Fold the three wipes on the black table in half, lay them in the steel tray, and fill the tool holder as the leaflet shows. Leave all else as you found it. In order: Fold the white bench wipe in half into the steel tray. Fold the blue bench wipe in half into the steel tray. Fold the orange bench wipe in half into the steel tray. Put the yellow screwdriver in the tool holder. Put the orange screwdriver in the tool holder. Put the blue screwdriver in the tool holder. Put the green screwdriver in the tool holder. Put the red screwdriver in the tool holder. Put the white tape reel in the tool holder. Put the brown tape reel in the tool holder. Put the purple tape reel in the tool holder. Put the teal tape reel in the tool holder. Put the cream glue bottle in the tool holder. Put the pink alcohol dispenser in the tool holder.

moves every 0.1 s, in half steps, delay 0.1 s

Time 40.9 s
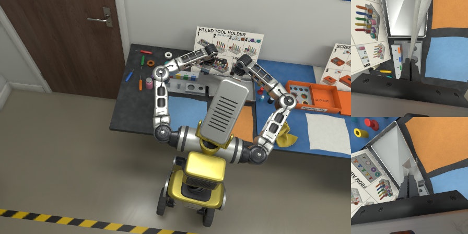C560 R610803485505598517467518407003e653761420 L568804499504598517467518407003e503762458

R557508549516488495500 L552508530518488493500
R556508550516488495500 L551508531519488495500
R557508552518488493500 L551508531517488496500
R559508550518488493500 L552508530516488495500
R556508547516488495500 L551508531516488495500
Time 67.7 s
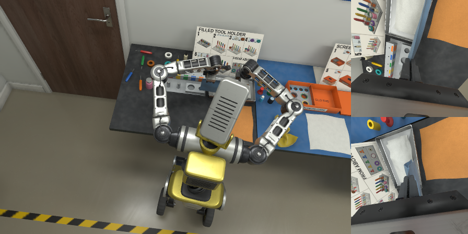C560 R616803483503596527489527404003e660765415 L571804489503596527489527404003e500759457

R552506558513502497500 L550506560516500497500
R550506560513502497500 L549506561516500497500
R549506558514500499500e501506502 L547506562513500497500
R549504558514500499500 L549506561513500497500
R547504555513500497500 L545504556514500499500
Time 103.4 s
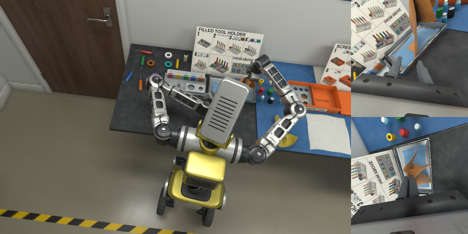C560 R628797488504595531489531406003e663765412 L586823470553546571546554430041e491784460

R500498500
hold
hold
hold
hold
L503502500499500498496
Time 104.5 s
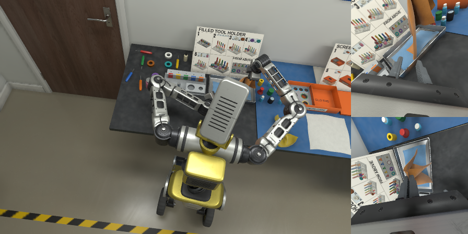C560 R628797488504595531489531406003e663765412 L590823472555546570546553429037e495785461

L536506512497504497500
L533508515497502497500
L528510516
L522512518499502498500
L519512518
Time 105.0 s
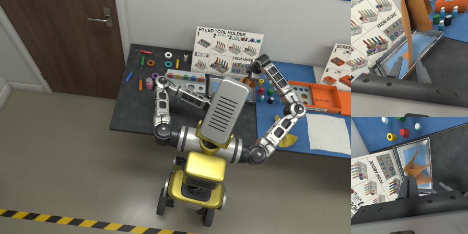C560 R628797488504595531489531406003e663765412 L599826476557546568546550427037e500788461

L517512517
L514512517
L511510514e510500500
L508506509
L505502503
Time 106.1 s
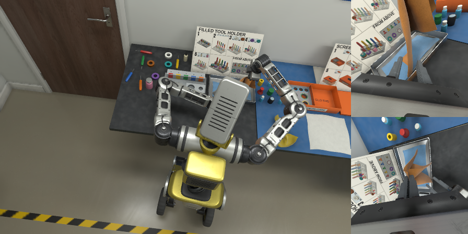C560 R628797488504595531489531406003e663764412 L603829481558546567546550426027e503789461

hold
hold
L500500500500500500491
hold
L500500500500500500491
hold
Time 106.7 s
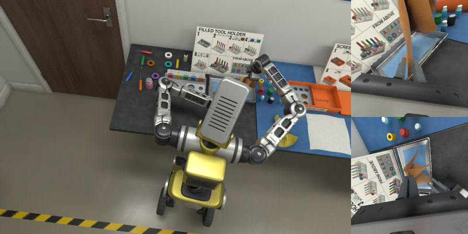C560 R628797488504595531489531406003e663764412 L603829481558546567546550426009e503789461

L500500500500500500495
hold
hold
hold
hold
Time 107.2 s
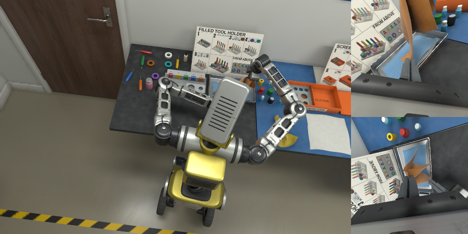C560 R628797488504595531489531406003e663764412 L603829481558546567546550426003e503789461

hold
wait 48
L500500503
R501500502 L500496503500500503500
R503500503501500502500 L498492504499502506500
R504500505 L497490505499502508500
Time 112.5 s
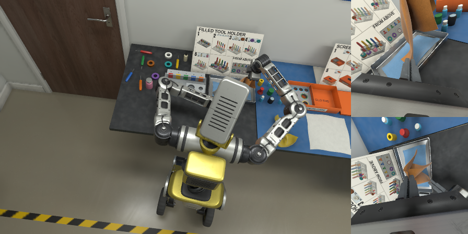C560 R628797488504595531489531406003e663765412 L603829481557547567545550426003e503787461

R508500507503500500500 L494486512497502513500
R509500508 L496482514497504515500
R509500508503500500500 L493478513495504517500
R508500509504500499500 L491476515495504517500
R510500510 L491476515497504518500
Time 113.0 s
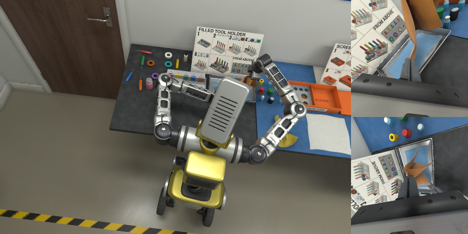C560 R630797490503594533489533406003e664765412 L602824484553556564536553423003e503778461

R510500510503502500500 L493478516495504519500
R510500510504500499500 L494476515495504519500
R510500510504500499500 L493476516497504518500e505460493
R510500510504500499500 L493476516497504518500
R510500512504500499500 L493478516495504519500
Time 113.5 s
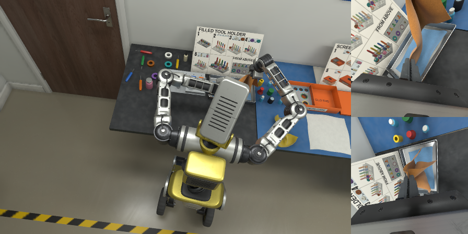C560 R633797493504593536489537408003e664766412 L600817489544567559523556420003e504768460

R508502514e499496498 L493478521495504519500
R508504514503500500500 L493480523497504518500
R508506517506500501500 L496482527497502518500
R507508518 L498482530495502519500
R508508519504500499500 L498484532494502518500
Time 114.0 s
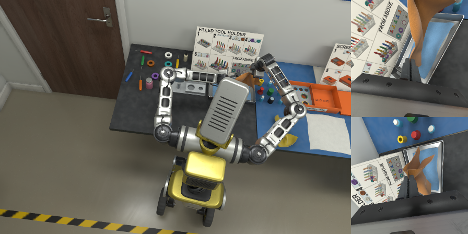C560 R635798497504592540489540409003e663766413 L598812495533577555510555417003e509763458

R506508521504500499500 L498484532495502517500
R506510521504500499500 L498484532497502518500
R506510521504500499500 L498484532495500519500
R506510521504500499500 L498484532495500519500
R506510521504500499500 L498484532497502518500
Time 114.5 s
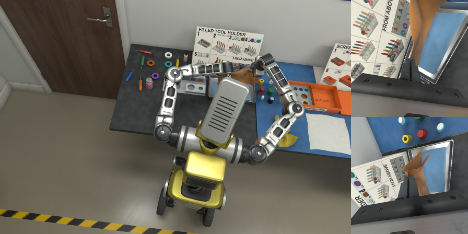C560 R637801503505590543489543410003e662768415 L597807504519584550500551414003e519761456

R505510519504500499500 L499484531498502517500
R505508516504500499500 L500486528497500515500
R503506513 L499490521497500513500
R503504510503500500500 L498492517498502510500
R503502507 L497494513
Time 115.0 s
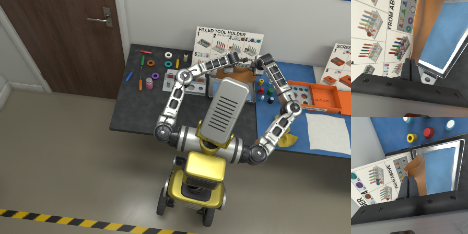C560 R639803507505589546490546412003e661770416 L597804512507588547491548413003e530762453

R501502504 L499496506500500503500
R500500503 L500498503
hold
hold
hold
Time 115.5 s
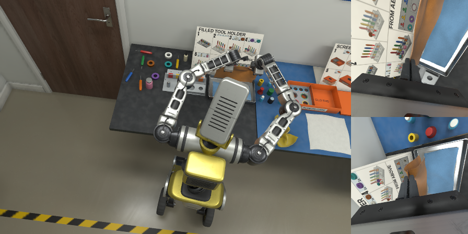C560 R639803508505588546490547412003e660770416 L597803513506588547490547412003e531762452

hold
hold
hold
hold
hold
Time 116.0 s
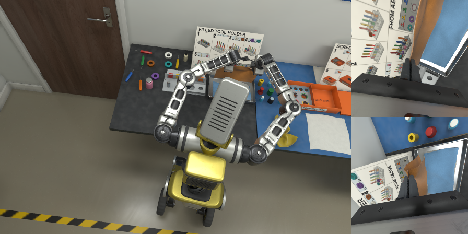C560 R639803508505588546490547412003e660770416 L597803513506588547490547412003e531762452

R501502502 L500502503
R502504506 L502504506
R502508512 L503508510500500503500
R503512516 L503512516
R504514517502502499500 L503514520
R505514519 L505516519
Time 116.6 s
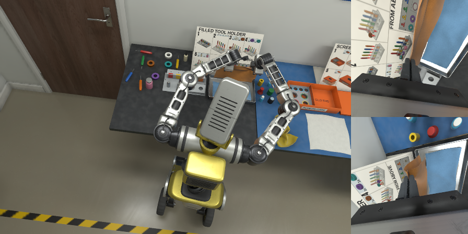C560 R639805511505588546489547412003e658771418 L598805516505588547490547412003e535764451

R505514516 L504516515
R503518513 L503518513
R501522507 L502520509
R501524502 L501524502
R501522494 L499524496
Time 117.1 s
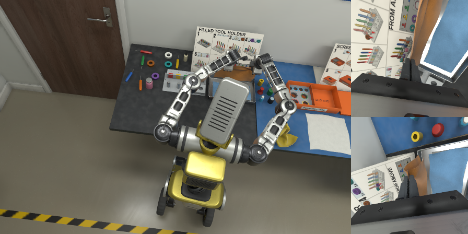C560 R640810514506588547489547412003e657774420 L598810519505588547489547412003e538768451

R500522490 L498524491
R497524484e516500487 L497522484
R498522478e519500485 L497522480
R497520474 L496520475
R496522473 L496520473
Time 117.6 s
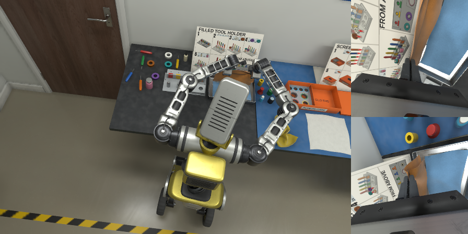C560 R640816510506588547489547413003e662775416 L598817515505588547490547412003e532769454

R496522473497500500500 L497520471
R497522471 L496522470497500500500
R498524468 L496524470
R496524470 L496524470
R496524470497500500500 L496524470497500500500
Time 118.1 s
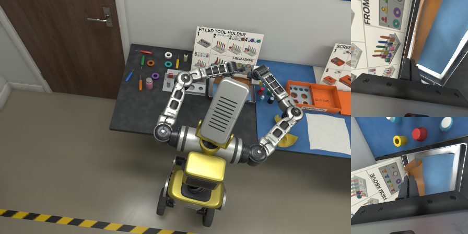C560 R639823502506589546489547412003e667778411 L597823507505589546490546412003e527769456

R496524470 L496524470496500501500
R496526470496500501500 L496526470
R497526471 L497526471496500501500
R496526473496500501500 L496526473
R497528474 L496528473496500501500
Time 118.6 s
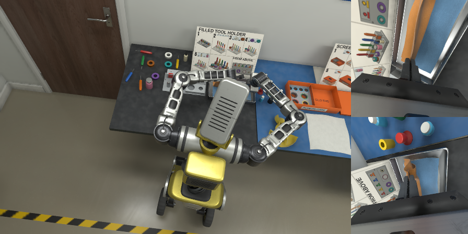C560 R638830494506590544489544411003e671781407 L596830499505590543490544411003e524770457

R497526477496500501500 L497528474496500501500
R497526477496500501500 L497526477496500501500
R497526477496500501500 L497524480496500501500
R498524481496500501500 L498524481496500501500
R499522483496500501500 L498522481494500499500
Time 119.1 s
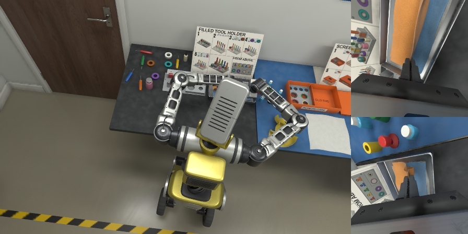C560 R637837487505592540489540409003e673783404 L595837492504591540489540409003e523773458

R499520483496500501500 L497520484494500499500
R498514488 L498514488
R499510493497500500500 L499510493498500501500
hold
hold
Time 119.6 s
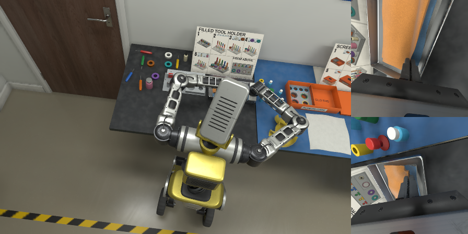C560 R637841484504593537488537408003e674785403 L595841489504593537489538408003e523775458

hold
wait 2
R499498498 L499498498
R500496497e502492499 L500498497497500500500
R501494494497498500500e501490502 L500496497496500501500
R499494493494498499500 L499496496496500501500
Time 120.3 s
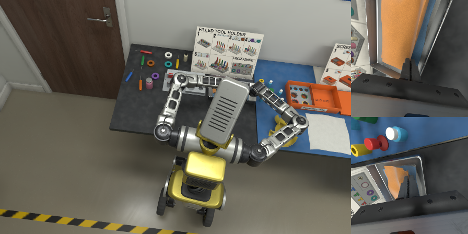C560 R637840484504593537489537408003e674783403 L595841489504593536489536407003e523774458

R499496493 L499496496
R499496496497500500522 L499496498497500500522
hold
hold
R500500500
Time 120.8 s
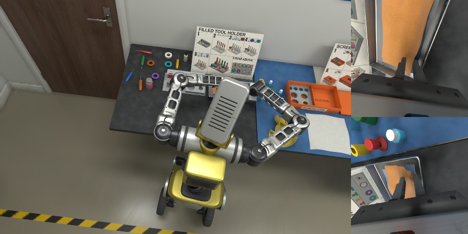C560 R637840482505594534490534407025e674783403 L595840488504594534489534407025e523774458

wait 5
R500494500 L502494499
R500488500 L502488499
R500486500 L500486500
R500486500 L498486501
R500486500 L500486503
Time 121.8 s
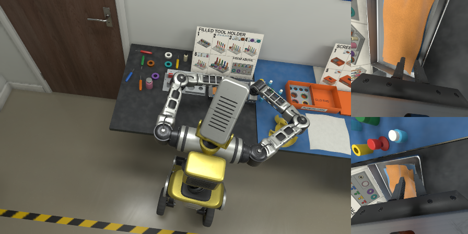C560 R637837482504594534489534407025e674782403 L595838488504594534489534407025e522773458

R500488500 L500486500
R500488500 L500486500
R500488500 L500488500
R500492500 L500492500
hold
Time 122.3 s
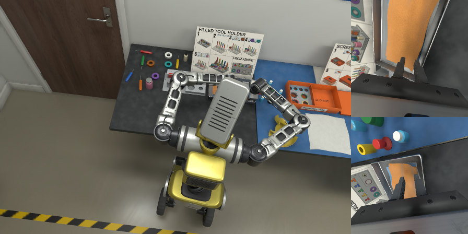C560 R637834482505594534490534407025e674781403 L595834488504594534489534407025e522771458

hold
hold
R500492497 L497494503500498500500
R498484491498500501500 L493484503500496497500
R496470483494500502500 L482468507501490494500
R496456475491500502500 L473456508501484492500
